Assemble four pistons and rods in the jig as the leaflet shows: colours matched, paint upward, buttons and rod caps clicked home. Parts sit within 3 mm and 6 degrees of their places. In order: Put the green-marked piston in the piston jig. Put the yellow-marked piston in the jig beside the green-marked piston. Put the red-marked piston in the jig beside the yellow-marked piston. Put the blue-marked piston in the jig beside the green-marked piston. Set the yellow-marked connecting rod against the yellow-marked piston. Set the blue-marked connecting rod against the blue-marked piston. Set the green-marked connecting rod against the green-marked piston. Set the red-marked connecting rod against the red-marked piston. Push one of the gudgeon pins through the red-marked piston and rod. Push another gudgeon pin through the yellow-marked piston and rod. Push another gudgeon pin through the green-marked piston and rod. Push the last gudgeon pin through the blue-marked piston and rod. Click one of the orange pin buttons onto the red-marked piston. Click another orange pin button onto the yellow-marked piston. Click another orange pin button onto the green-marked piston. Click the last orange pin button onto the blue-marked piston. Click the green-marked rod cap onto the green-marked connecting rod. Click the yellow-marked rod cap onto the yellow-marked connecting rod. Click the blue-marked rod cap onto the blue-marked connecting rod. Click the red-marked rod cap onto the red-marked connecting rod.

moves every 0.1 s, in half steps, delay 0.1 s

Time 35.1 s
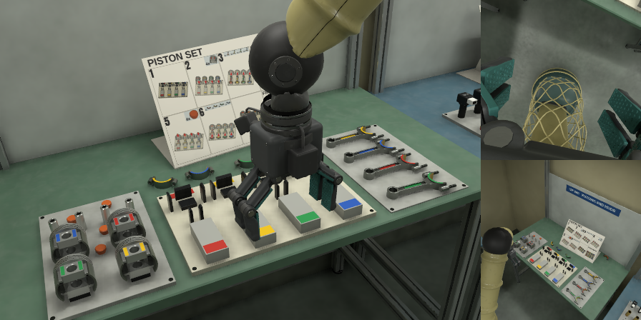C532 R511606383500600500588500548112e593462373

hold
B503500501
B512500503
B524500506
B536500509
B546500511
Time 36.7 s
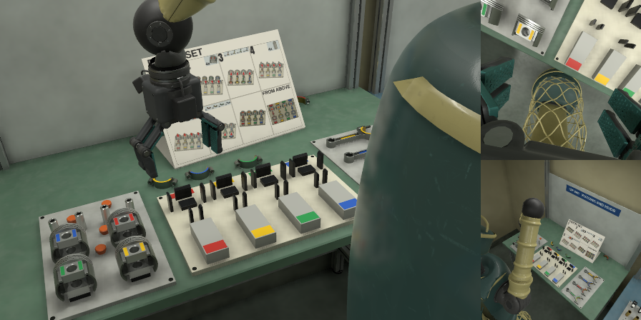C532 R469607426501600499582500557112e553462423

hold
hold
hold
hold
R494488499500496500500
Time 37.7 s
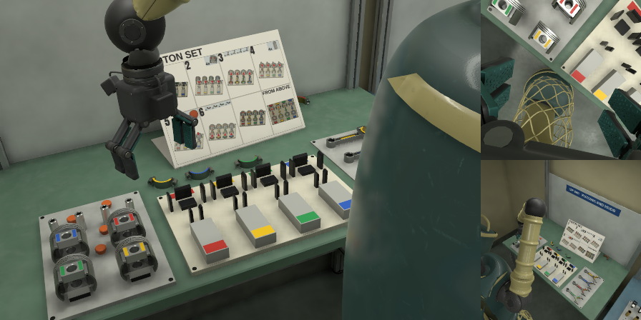C532 R458606424500600500565500576112e546465428

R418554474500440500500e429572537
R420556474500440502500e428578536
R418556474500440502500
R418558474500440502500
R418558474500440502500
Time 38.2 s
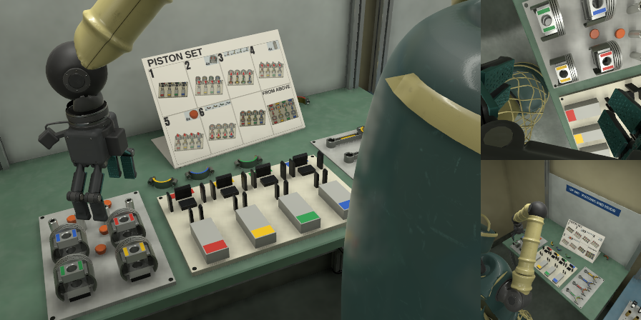C532 R435621417501600500514500599112e527485437

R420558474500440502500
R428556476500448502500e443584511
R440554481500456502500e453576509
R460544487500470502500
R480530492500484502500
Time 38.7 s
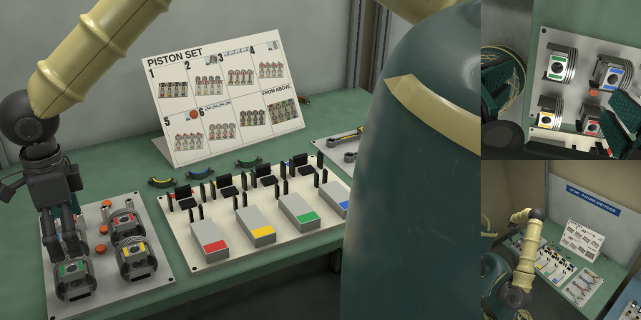C532 R416636411501600500466500594112e510508441

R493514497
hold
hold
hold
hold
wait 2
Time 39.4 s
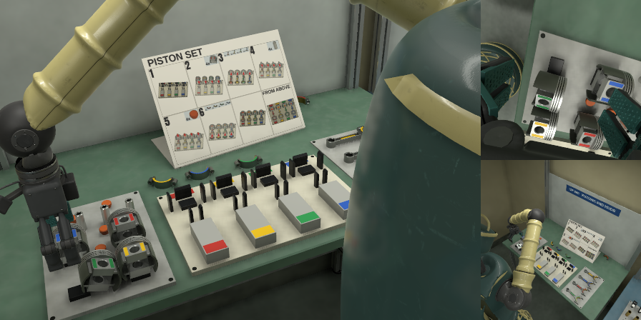C532 R415639411500600500462500593112e508512440

hold
R502486500499500502500
R509476502499500506460
R527476508497498515460
R542486511494498526460
R551502515493498532468
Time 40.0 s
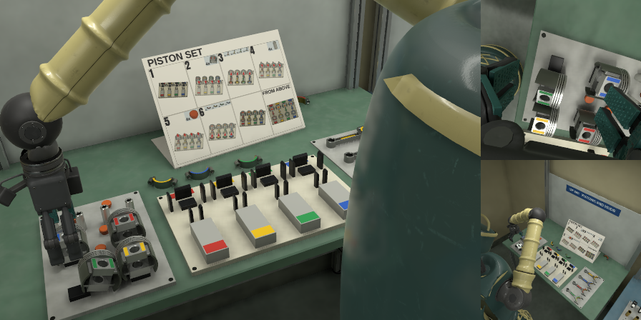C532 R417635412495600500462498592094e512507442

R553516514491498533500
R552526512491498531500
R548532511492498529500e518460481
R533530509494500520500
R517524504496500509500
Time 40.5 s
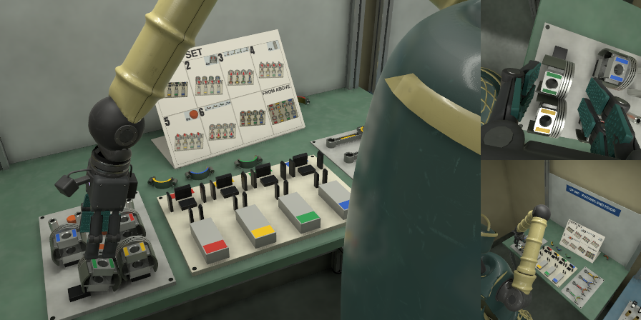C532 R430640415466594493461493592062e523494443

R506514501
R502504501500500502500
hold
hold
R495510497
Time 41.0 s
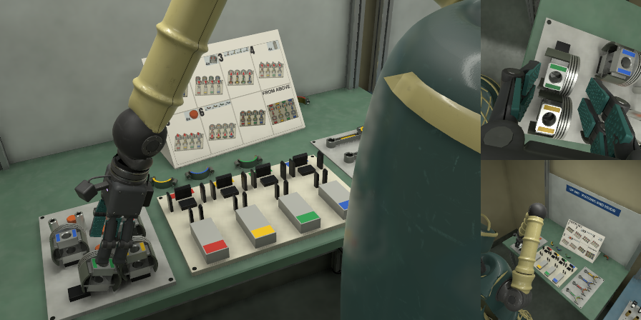C532 R433643416461592491462493592062e521492438

R489520496
R486528495498498500500
R487528497
R491524498
R493516497
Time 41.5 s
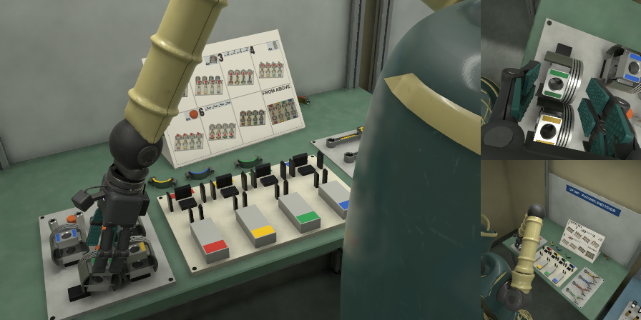C532 R430649415462592490461494592062e517496438

R495508497
hold
hold
R500500502500500500460
R500500500500500500460
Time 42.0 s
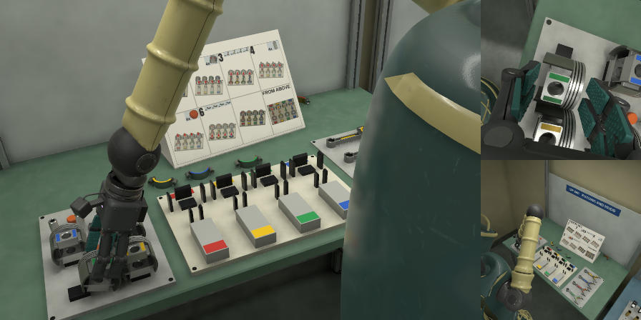C532 R429651414461592490461494592062e515497437

R500500498500500500460
R501500498500500500490
R500500500500500500490
R500500500500500500490
hold
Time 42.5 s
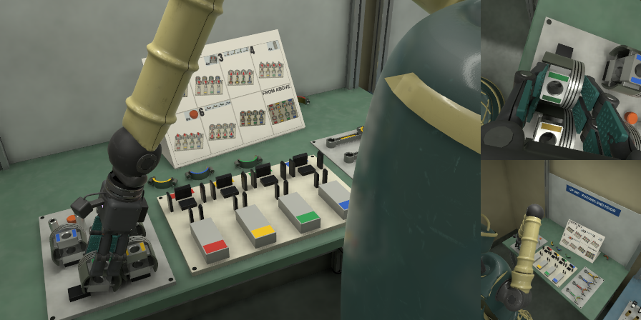C532 R429651414461592490461494592045e515497437

hold
hold
hold
R500482500
R500462500
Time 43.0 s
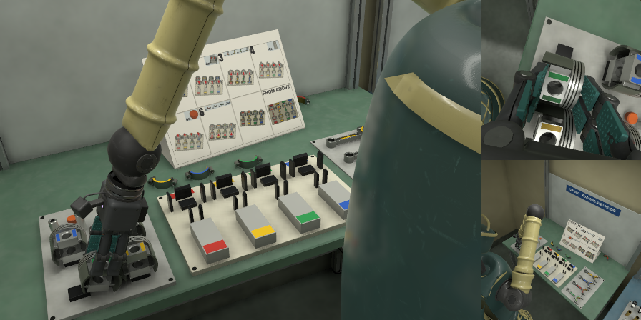C532 R429651414461592490461494592045e515497437

R500432500
R504412501500500500500e565472550
R516404515500500498500
R530414532501500496500
R550444556501500494500
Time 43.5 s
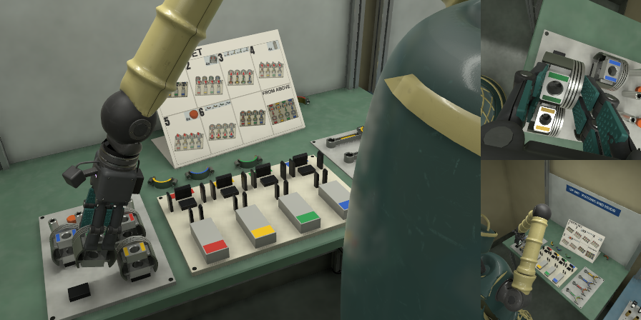C532 R431633415462592491461493592045e529491446

R568476570502500489500
R576498579502500489500e573508567
R577504582504500489500e572510561
R579508582503500487500
R579508580503500487500
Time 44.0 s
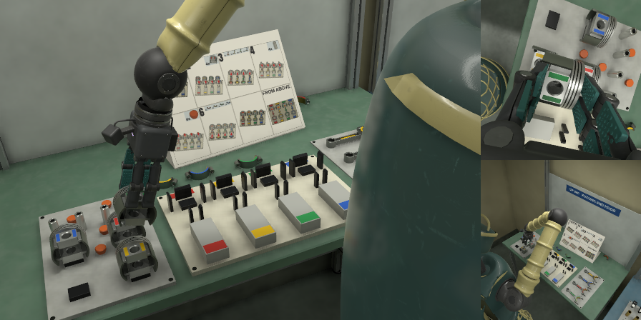C532 R448626434470595493461495592045e550489463

R579508580504500489500
R579508580504502489500e569508541
R579506580503502487500
R579506582503500487500
R577508582504500489500
